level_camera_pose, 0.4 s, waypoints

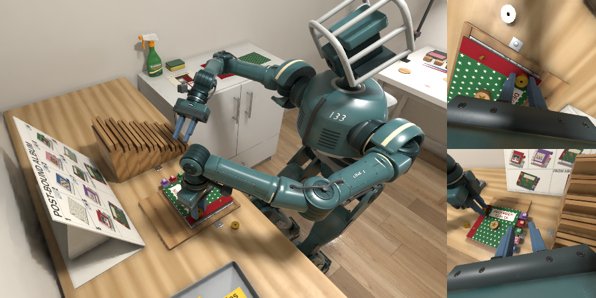R -124 602 721, -34 58 -74, -91 0 42, 28. L -56 696 501, 1 100 1, -57 1 -82, 24. Base. Camera 749, 2 67 74, 100 -2 0
R469651430466558426409500542028 L486674375501600501443501418024 B500500500

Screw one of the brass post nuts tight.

L486674375501600500405501469020
